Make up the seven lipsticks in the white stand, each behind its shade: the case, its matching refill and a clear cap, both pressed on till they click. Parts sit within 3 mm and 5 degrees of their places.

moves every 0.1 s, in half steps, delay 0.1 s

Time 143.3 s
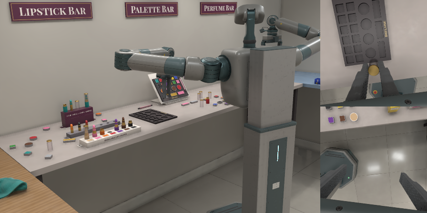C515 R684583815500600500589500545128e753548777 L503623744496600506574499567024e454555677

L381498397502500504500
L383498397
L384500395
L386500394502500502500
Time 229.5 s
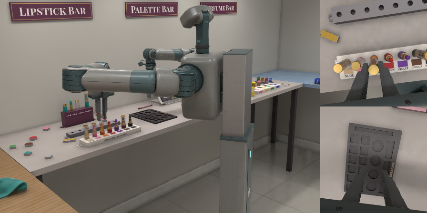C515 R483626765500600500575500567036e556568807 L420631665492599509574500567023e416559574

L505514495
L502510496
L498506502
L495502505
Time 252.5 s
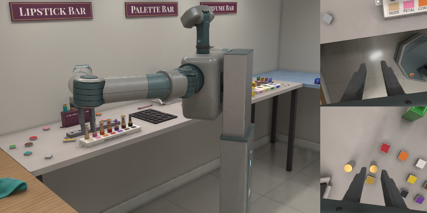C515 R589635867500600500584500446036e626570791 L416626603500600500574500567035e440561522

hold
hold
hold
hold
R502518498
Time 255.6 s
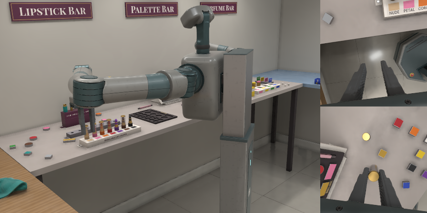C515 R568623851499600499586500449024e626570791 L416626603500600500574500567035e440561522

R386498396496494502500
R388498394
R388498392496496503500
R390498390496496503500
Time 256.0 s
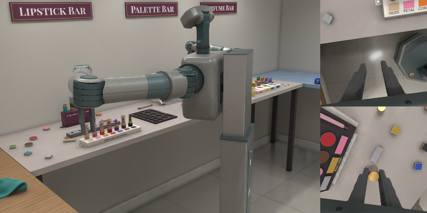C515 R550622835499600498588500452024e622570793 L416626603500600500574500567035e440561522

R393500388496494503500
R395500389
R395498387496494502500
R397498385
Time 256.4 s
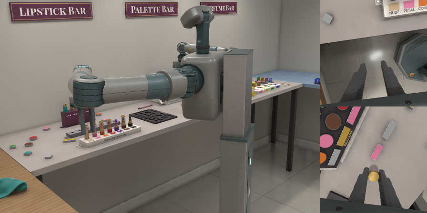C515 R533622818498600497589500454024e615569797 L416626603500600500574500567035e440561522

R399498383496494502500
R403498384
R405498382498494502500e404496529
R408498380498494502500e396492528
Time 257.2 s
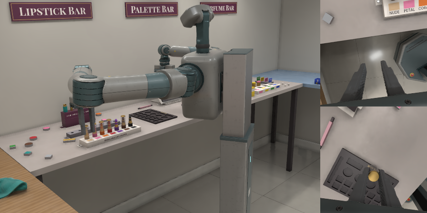C515 R502623781498600494591500459024e585568807 L416626603500600500574500567035e440561522

R417498373
R419498371498494502500
R421498372498494502500
R421498370496494502500
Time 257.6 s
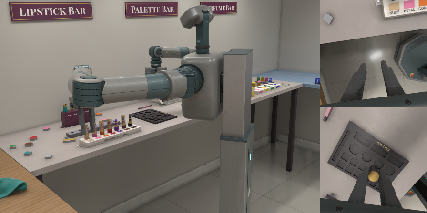C515 R488622762497600493592500461024e564566808 L416626603500600500574500567035e440561522

R423498370e350488472
R425498368496496502500
R427498368498496502500
R429498367498494502500
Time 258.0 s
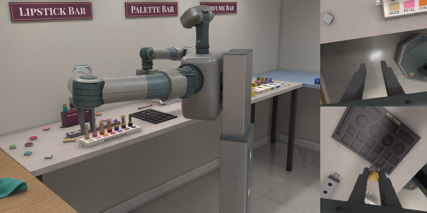C515 R476622741497600491593500464024e540565804 L416626603500600500574500567035e440561522

R432498365
R434498363496494502500
R438500366e368494424
R443502372496496503500e383492421
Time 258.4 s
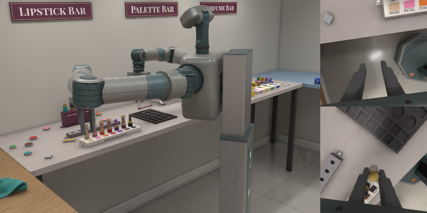C515 R464622720497600491594500466024e516564794 L416626603500600500574500567035e440561522

R451506389498496504500e400500428
R462510411e424506443
R477510441498498502500
R490506469
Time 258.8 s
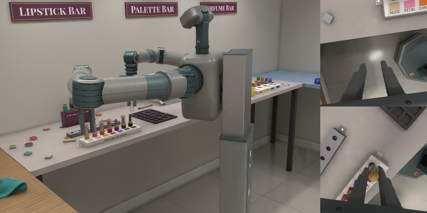C515 R456623701496599489595500469024e499563783 L416626603500600500574500567035e440561521

R497502488
R500500496
hold
hold
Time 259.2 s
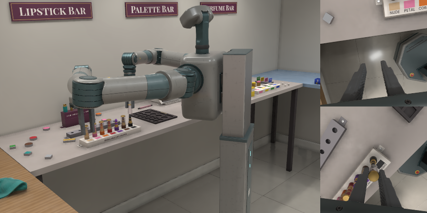C515 R454624697496599489595500469024e496564780 L416626603500600500574500567035e440561521

R502498500
hold
hold
R505498505
hold
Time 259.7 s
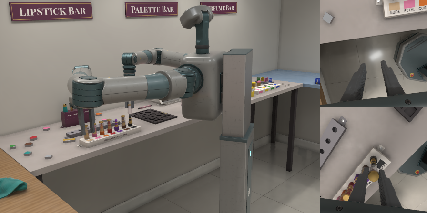C515 R454624697496599489595500469024e496564780 L416626603500600500574500567035e440561521

hold
hold
hold
R502522502
R500542504
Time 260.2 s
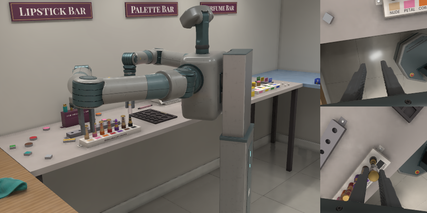C515 R454624697496599489595500469024e496564780 L416626603500600500574500567035e440561521

R500552504
R502546504
R503534506
R505524507
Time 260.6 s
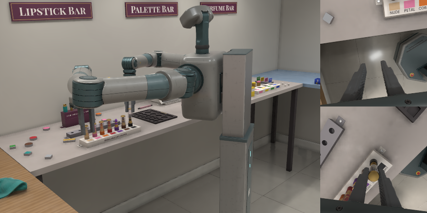C515 R454631698496599488595500469024e496568780 L416626603500600500574500567035e440561521

R505516507
R504510502
R500504496
R499502492
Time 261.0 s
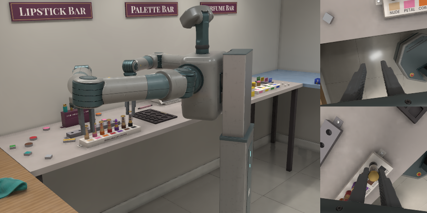C515 R454635699496599489595500469024e497571781 L416626603500600500574500567035e440561521

R499502490
hold
R500502496502500500500
R502504498504500498500
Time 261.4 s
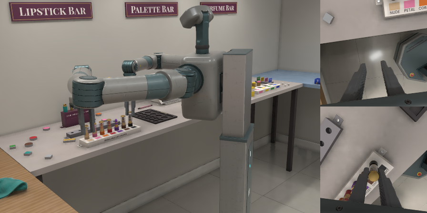C515 R454635697496599489595500469024e496571780 L416626603500600500574500567035e440561521

R502508498513500495500
R502512498519500494500
R502518498519500492500
R502522498
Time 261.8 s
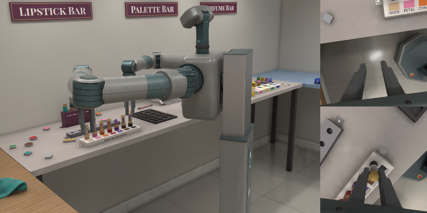C515 R454635697497600494595501469024e493569777 L416626603500600500574500567035e440561521

R504524500
R504524502502500496500
hold
hold
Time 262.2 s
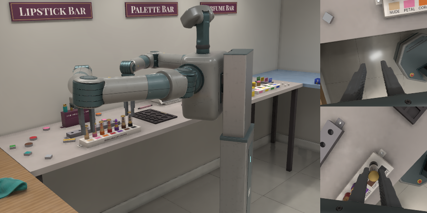C515 R454635696499600499595501469024e490568774 L416626603500600500574500567035e440561522

hold
R502498502
R504472502
R502446502
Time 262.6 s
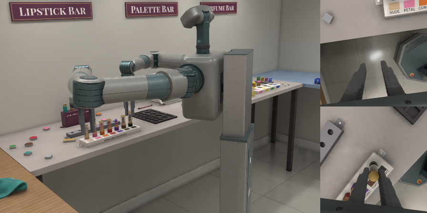C515 R454635696499600500595500469024e490568774 L416626603500600500574500567035e440561522

R504426502498500502500e504450498
R508434503487500505500
R507454507477500509500
R505478507
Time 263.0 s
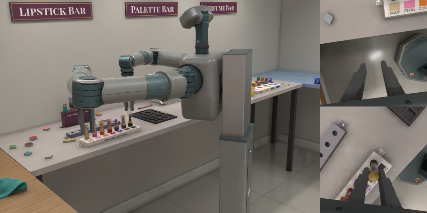C515 R453627697499600498595500469024e491562774 L416626603500600500574500567035e440561521

R503496508485500504500
hold
hold
hold
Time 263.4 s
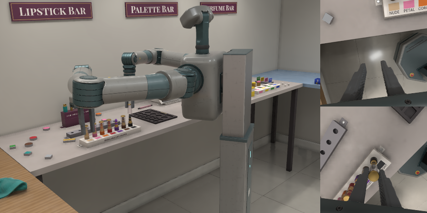C515 R454624698496599489595500469024e496564780 L416626603500600500574500567035e440561522

hold
hold
hold
hold
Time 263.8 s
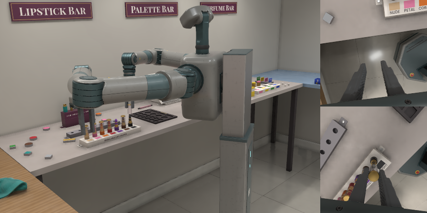C515 R454625698496599489595500469024e496564780 L416626603500600500574500567035e440561521

R502520500
R502542500
R504552500
R504546502500500502500
R505534505
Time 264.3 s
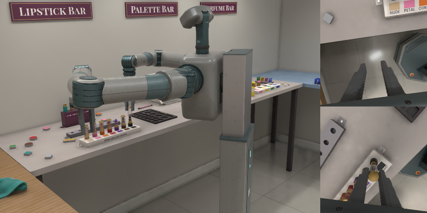C515 R454629698496599489595500469024e496567780 L416626603500600500574500567035e440561521

R505524507
R505516505
R504510502
R500504496
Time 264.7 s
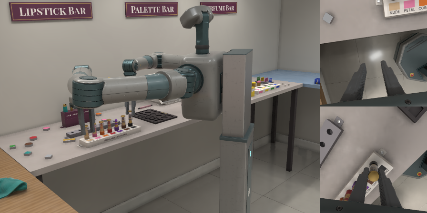C515 R454634698496599489595500469024e497570781 L416626603500600500574500567035e440561521

R499502492
R499500492
R499500492
R500502496502500500500
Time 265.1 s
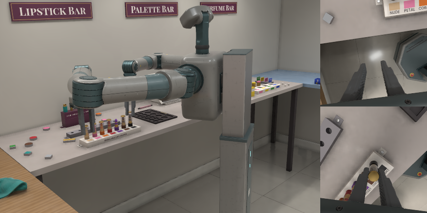C515 R454635697496599489595501469024e496571780 L416626603500600500574500567035e440561521

R502504498504500498500
R502506500513500495500
R502508500519500494500
R502510500519500494500
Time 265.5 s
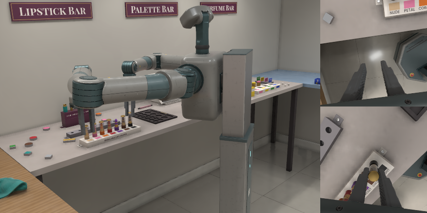C515 R454636697497600491595500469024e494571778 L416626603500600500574500567035e440561521

R502512498515500496500
R502510500
hold
hold
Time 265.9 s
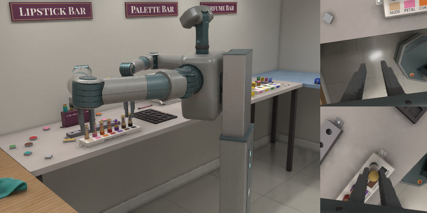C515 R453638696499600500595501469024e490569774 L416626603500600500574500567035e440561521

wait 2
R504508502
R504516502
R504522502
R504526502
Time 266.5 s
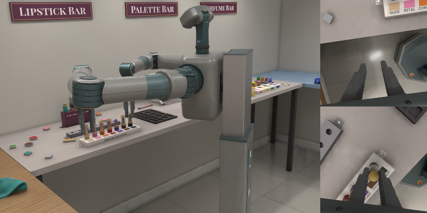C515 R453638696499600500595501469024e489569773 L416626603500600500574500567035e440561522

R504526502
hold
R504516502
R504506502
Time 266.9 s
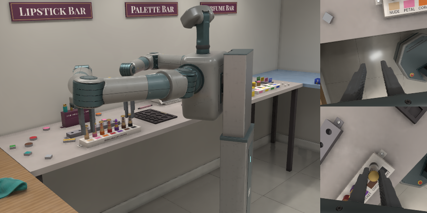C515 R453638696499600500595501469024e489570773 L416626603500600500574500567035e440561522

R504504502
hold
hold
hold
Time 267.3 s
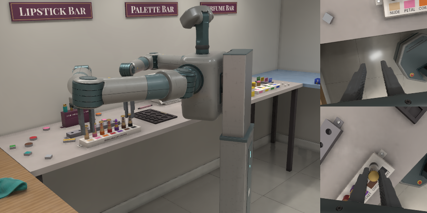C515 R453638696499600500595501469024e489570773 L416626603500600500574500567035e440561522

hold
hold
R504504502500500500512
hold
hold
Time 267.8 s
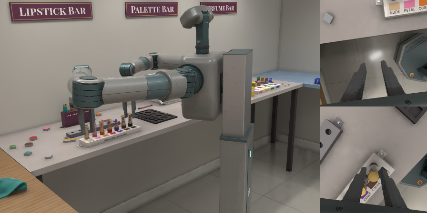C515 R453638696500600500595500469036e489570773 L416626603500600500574500567035e440561522

hold
R502482500
R502456500
R512434520
